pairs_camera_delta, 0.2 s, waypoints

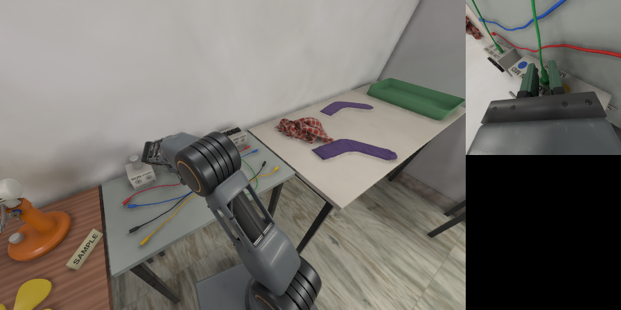R -168 37 756, 51 22 83, -62 76 18, 20. Base. Camera 589, 0 -73 -68

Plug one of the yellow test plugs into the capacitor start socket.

position x=-6 y=-1 z=-17 rotation rx=-1.5 ry=-3.2 rz=+0.5 grip=+4 | base forward=+0 left=+0 turn_left=+0.0
